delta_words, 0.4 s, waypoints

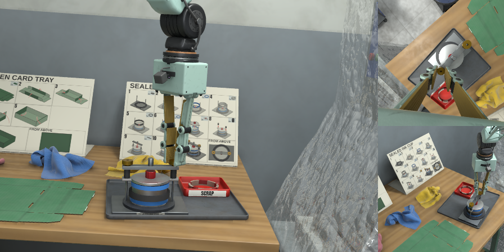R -15 305 1214, 0 100 0, -70 0 71, 26. Camera 451, 1 18 98, 100 -7 0

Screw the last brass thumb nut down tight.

R down 1 cw 37 close 9
